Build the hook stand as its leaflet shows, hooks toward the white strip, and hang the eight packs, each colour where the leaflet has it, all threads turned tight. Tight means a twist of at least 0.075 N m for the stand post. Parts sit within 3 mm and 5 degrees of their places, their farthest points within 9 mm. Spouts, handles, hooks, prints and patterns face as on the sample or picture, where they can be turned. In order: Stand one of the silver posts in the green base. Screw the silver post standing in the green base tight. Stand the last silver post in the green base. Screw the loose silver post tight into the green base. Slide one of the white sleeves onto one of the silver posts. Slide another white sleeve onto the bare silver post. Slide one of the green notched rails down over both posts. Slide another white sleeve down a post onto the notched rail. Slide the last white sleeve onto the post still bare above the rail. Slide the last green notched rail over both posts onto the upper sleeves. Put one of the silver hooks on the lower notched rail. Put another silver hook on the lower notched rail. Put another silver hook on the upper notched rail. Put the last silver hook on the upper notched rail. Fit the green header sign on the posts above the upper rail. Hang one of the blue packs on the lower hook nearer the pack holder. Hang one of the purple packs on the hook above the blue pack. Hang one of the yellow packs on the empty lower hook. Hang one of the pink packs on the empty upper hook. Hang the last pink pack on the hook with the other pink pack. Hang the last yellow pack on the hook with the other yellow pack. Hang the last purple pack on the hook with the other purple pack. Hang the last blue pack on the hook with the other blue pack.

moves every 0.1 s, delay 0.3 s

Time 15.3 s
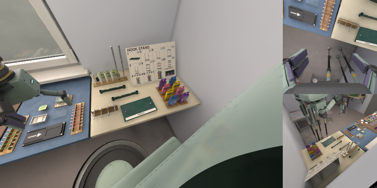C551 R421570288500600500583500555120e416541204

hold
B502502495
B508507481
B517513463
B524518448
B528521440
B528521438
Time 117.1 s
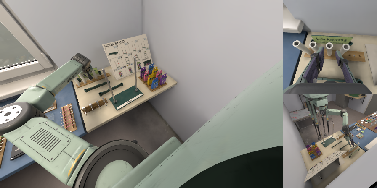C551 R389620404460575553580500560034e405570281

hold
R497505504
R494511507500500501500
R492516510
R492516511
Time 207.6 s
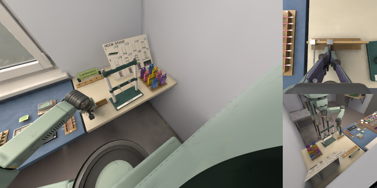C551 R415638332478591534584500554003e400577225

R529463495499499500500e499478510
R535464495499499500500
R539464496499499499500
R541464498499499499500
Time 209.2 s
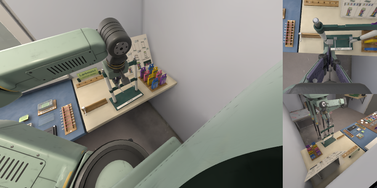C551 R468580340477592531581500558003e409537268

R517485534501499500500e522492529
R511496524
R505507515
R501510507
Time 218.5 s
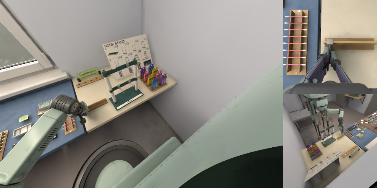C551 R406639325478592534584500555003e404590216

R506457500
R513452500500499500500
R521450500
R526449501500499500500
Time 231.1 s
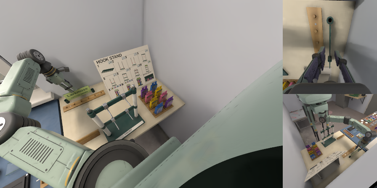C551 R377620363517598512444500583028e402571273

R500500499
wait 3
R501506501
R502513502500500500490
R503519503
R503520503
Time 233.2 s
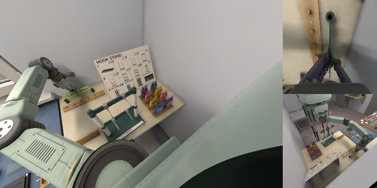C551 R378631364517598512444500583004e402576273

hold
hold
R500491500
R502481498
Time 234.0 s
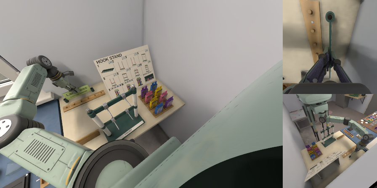C551 R379627364517598512444500583003e402574273

R536461477
R537462477
R537463477
R537463476500499499500
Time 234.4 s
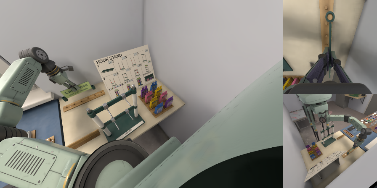C551 R390613357517598512443499582003e399568263

R537463476
R538463476
R538463476499500499500
R537464477
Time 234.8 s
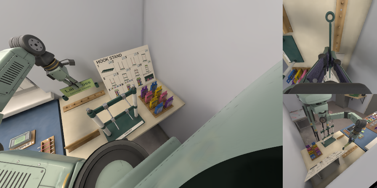C551 R405597347516598513442499582003e399560252

R537464477
R538465476500499499500
R539466475
R540466475
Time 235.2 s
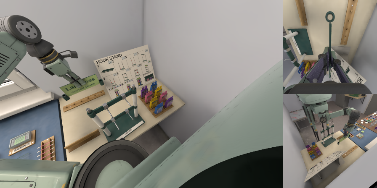C551 R421582337516598513442499581003e401552245

R540467475499500499500
R541468474
R542470474
R543472473500499499500
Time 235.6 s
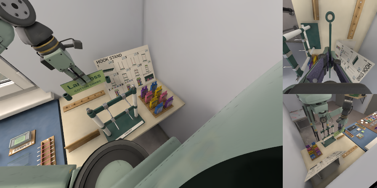C551 R437568327516598513441499581003e404544239

R543476473
R542480474
R535487478499500499500
R526495484
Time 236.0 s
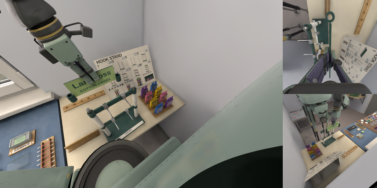C551 R454555316516598513440499580003e408535235

R514501491
R505504497
hold
R500501501
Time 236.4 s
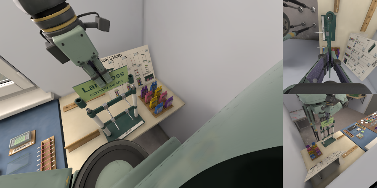C551 R469550306516598513440499580003e411530233

hold
hold
hold
R500504501
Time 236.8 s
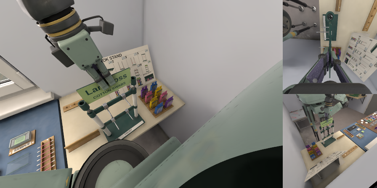C551 R470551306517598512440500580003e411530232

R499508502500499501500
R499509502
R500508500
R500509499
R500510500
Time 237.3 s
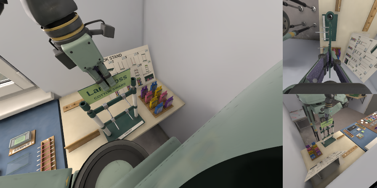C551 R470553306516598513439500579003e411531232

R500511500
R500510499
R500506499
hold
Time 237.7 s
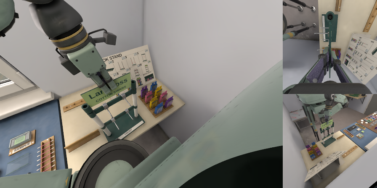C551 R470557306516598513439500579003e410532232

hold
R500501500500500500512
hold
hold
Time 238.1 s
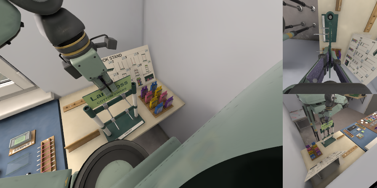C551 R470559306516598513439500579003e409534231

hold
hold
hold
R499492499
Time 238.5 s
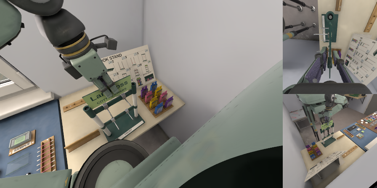C551 R470560306516598513439500579018e409534231

R498483498
R497474497
R497470498e507487500
R498473499
R499481499
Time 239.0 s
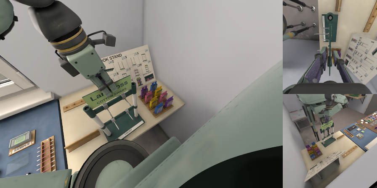C551 R469556305516598513439500579018e410533231

R500490500
hold
R500500500
R500500500
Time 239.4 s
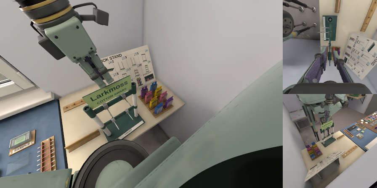C551 R468545305516598513439500579018e412528232

hold
Re496505507
Re492510512
hold
hold
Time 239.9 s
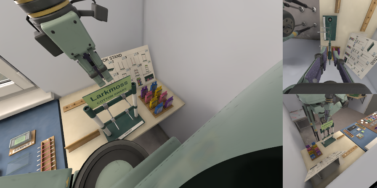C551 R468545305516598513439500579018e413528232

hold
B498500500
B492499500
B483498500
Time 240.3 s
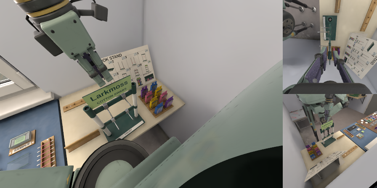C551 R469544305516598513439500579018e411530235

B472496500
B462494500
B454493500
B447492500
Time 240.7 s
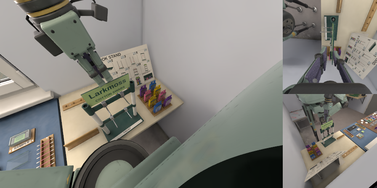C551 R469545305516598513439500579018e410530236

B440491499
B435490499
B432490500
B432490500
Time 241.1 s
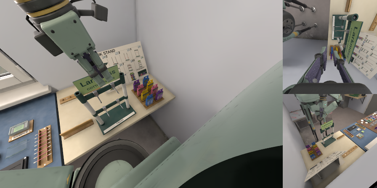C551 R469545305516598513439500579018e409530238

B432490500
B434490500
B435490500
B441491499
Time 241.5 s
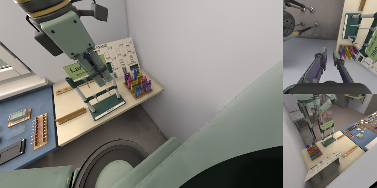C551 R469544305516598513439500579018e408530238

B447492499
B455493500
B464494500
B472496500
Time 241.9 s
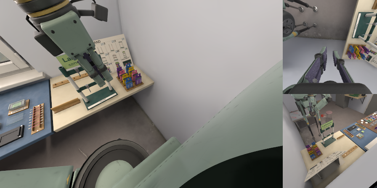C551 R469544305516598513439499579018e409530238

B482497500
hold
hold
hold
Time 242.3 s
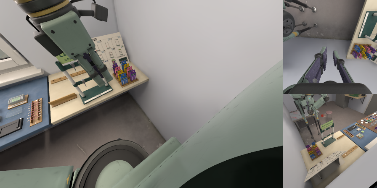C551 R468544305516598513439499579018e410530236

hold
hold
hold
hold
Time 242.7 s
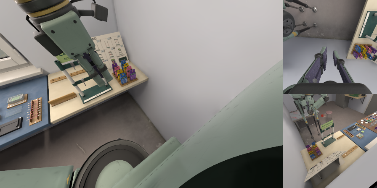C551 R469545305516598513439500579018e411530235

R500505505500502502500
R500511511501505505540
R500518518501509508540
R500522523502511511540
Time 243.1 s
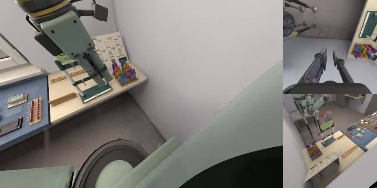C551 R468545305516598513439499579018e411530235

R501525526503513513540
R501527528503514513500
R501527528503514513500
R500527528503514514500e501502531
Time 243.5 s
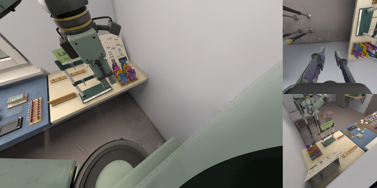C551 R468553313505599513451491587035e411529242

R500526528503513514500e499508536
R501527529503513513500e501507534
R501527529503514513500
R500527528503514513500e504507530
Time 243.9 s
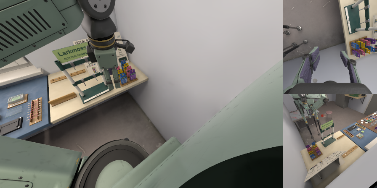C551 R469564325488598517473480594063e411529254

R500526527503514513500e502515534
R501527528503514513500e504512531
R501527529503514514500e508504526
R501527529503514514500
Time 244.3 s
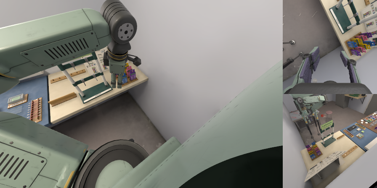C551 R469576337474593524497474597063e412531268

R501526528503513513500e507507524
R500527528503513513500e504519528
R501528529503514513500e505519527
R501528529502514513500
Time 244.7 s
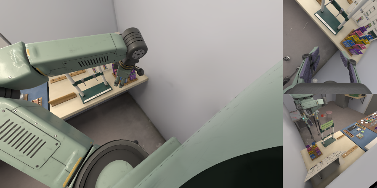C551 R469587349462586534522473594063e415534280

R502527529503514513500
R501528529503514513500
R501528529503514513500e506521522
R501528530503514513500e504527522
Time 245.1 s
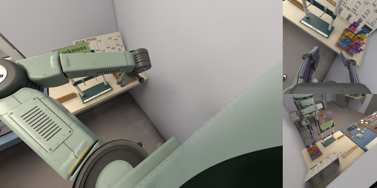C551 R470599361454576545545477586063e418540291

R501528529502514513500e507519519
R500527529502514513500
R499527530503514513500
R498526528503513512500
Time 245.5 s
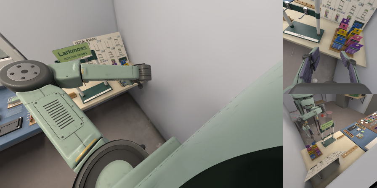C551 R470611374450565557565484574063e422547300

R496521524502511510500
R494516519501508508500
R494510513501505504500
R496505507
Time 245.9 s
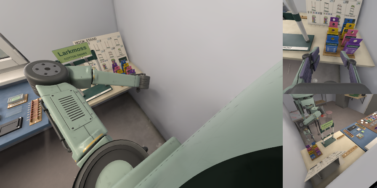C551 R470622386451554569580496560063e426551307

R497502503
R499501501500500500500
hold
hold
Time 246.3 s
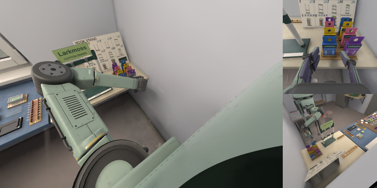C551 R468626391453550572584500555063e427552309

hold
hold
hold
R500500501
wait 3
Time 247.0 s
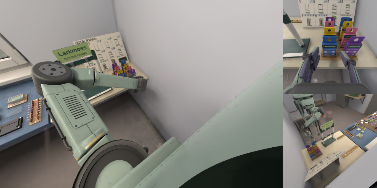C551 R468626391453550572584500555063e427553309

R496503504
R493507509500500500497
R490509513
R491510514
R491509513
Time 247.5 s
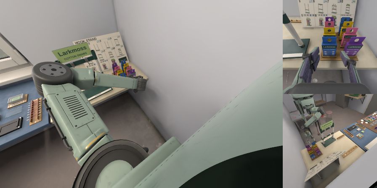C551 R467627392453550572584500555063e427553309

R493508510
R496504505
hold
hold
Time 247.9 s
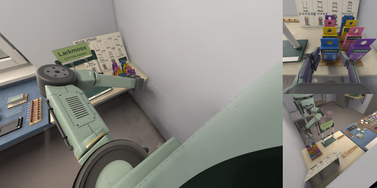C551 R463631398453550572584500555060e426556309

R500500500500499500489
hold
hold
hold
hold
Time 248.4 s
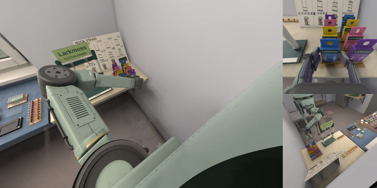C551 R462631399452550572583500555059e426557310

hold
R500492500
R499484500
R495484496
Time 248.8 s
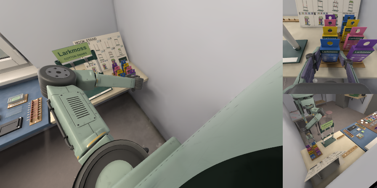C551 R463631399452550572583500556051e427557310

R490489490
R481492481500499500500
R473492473
R467492468500498500500
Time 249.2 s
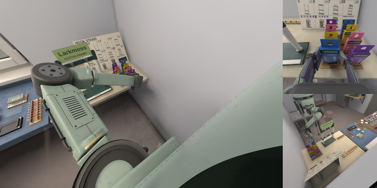C551 R461626397452550572583500556051e426553308

R465492465e476489459
R465493465499498500500e471503454
R464494465499498500500e473503451
R464495468500497500500e480500455
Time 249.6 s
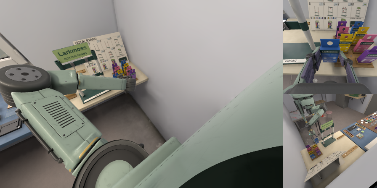C551 R449623386451550571582500557051e418548297

R465496471e481507453
R470498479501498500500e484510460
R478500487e492505474
R488499496500499501500e497500489
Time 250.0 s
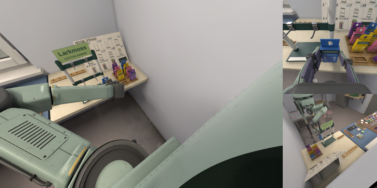C551 R434620371449551569580500560051e408547277

R494499501e500501499
R497500503e500500501
Re500499501
hold
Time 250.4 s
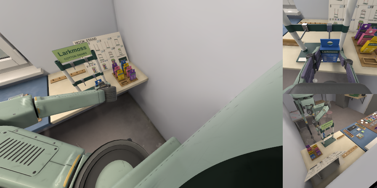C551 R426620367448550569580500561051e403550264

hold
hold
R497501504
R493502508
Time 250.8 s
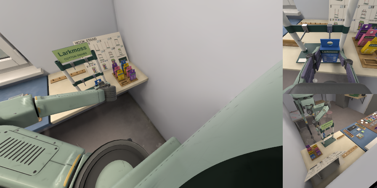C551 R426620367447550569579500561051e403550265

R491503511
R490504512500500499500
R489502514
R489501514
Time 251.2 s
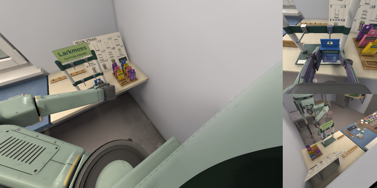C551 R424620369447550568579500561051e403550265

R490502513
R492504509
R496502505
hold
